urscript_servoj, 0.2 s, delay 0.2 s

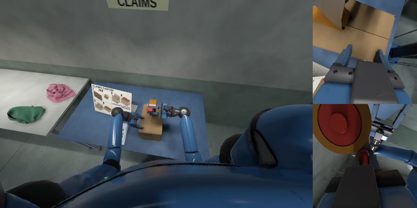R joints 5 -10 118 71 -75 83, 454 -44 382, 42 88 -22, -83 27 -49, 26. L joints -7 7 91 40 -98 -87, 451 26 211, -11 -62 -78, -98 18 0, 75. Torso joints 826. Base. Head -12 56. Camera 95 -15 981, 55 -12 -83, -21 -98 0
servoj([0.0861, -0.1773, 2.0635, 1.2402, -1.3149, 1.4425]) # right
rq_move(184) # right
servoj([-0.1278, 0.1225, 1.5906, 0.6902, -1.7100, -1.5193]) # left
rq_move(52) # left
set_torso([0.826])
set_base([0.000, 0.000, 0.0000])
set_head([-0.2091, 0.9787])

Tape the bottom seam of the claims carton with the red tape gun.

servoj([0.0874, -0.1670, 2.0463, 1.2400, -1.3205, 1.4605]) # right
rq_move(255) # right
servoj([-0.1488, 0.2035, 1.4589, 0.6727, -1.6407, -1.5436]) # left
rq_move(51) # left
set_torso([0.825])
set_base([-0.028, 0.009, 0.0001])
